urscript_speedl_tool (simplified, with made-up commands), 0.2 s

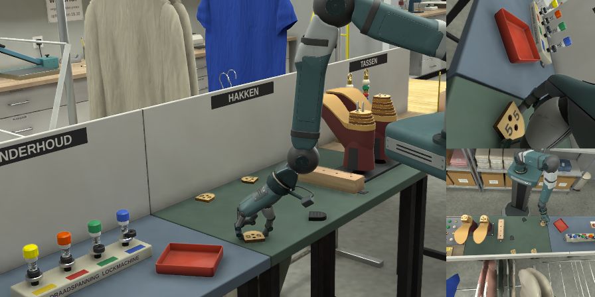R 48 625 1398, -7 95 31, -98 -1 -20, 30, tips 15 14 124, 15 75 125, 6 43 69. Base. Camera 1440, -1 28 96, 100 4 0

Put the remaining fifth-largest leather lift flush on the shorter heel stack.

speedl(in_tool([-0.002, 0.007, -0.003, 0.19, 0.69, 0.89]), a=5)
rq_move(214)
set_thumb([0.000, 0.000, 0.000])
set_index([0.000, 0.000, 0.000])
set_middle([0.000, 0.000, 0.000])
set_base([0.000, 0.000, 0.00])
